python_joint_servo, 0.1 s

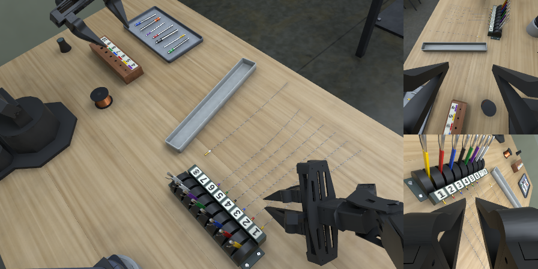R joints 37 7 125 71 48 14, 283 -120 92, -15 77 -62, 53 60 60, 14. L joints -3 -21 124 45 77 81, 320 342 216, 11 -68 -72, -99 -10 -5, 66. Camera 91 -249 632, 32 49 -81, 71 -69 -14
right.servo_j([0.651, 0.119, 2.178, 1.245, 0.833, 0.249])
right.gripper.move(0.014)
left.servo_j([-0.050, -0.373, 2.167, 0.787, 1.340, 1.410])
left.gripper.move(0.066)

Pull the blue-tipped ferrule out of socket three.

right.servo_j([0.685, 0.207, 2.102, 1.186, 0.846, 0.069])
